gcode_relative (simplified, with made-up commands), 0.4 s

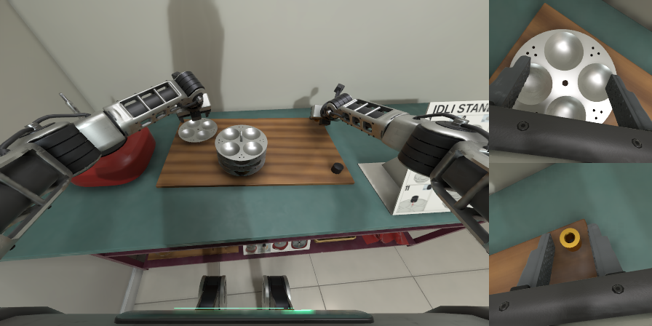R 738 -328 30, 71 -11 -69, -15 -99 0, 38. L 662 193 87, 56 24 -80, 39 -92 0, 84. Base. Head 0 50. Camera 117 0 454, 64 0 -77, 0 -100 0

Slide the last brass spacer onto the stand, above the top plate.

T1 G91 G1 X-0.4 Y-0.4 Z0.1 A0.0 B0.0 C0.0 S0.0
